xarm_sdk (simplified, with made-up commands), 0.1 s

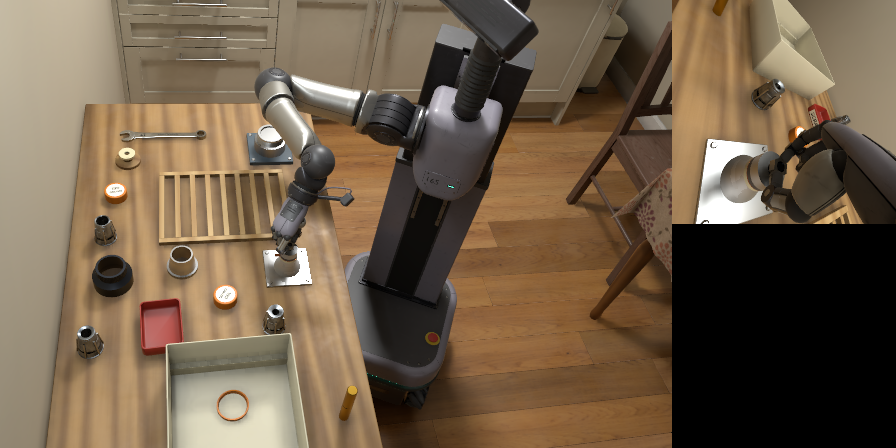R 425 -273 76, -2 0 -100, 96 -27 -2, 6, tips 14 25 90, 15 50 92, 6 38 53, -9 36 47. Base. Camera 1262 -54 1164, -65 -10 -75, -30 94 13
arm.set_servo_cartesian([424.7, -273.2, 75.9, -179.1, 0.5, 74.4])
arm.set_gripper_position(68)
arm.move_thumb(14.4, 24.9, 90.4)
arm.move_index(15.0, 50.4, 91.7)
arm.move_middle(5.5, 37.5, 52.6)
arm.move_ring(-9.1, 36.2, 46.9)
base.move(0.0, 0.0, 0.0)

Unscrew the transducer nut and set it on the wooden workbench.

arm.set_servo_cartesian([426.4, -273.0, 75.5, -180.0, 0.1, 100.8])
arm.set_gripper_position(0)
arm.move_thumb(14.4, 30.2, 87.9)
arm.move_index(16.3, 43.1, 88.1)
arm.move_middle(5.5, 37.0, 53.3)
arm.move_ring(-8.6, 35.8, 47.2)
base.move(0.0, 0.1, 0.0)
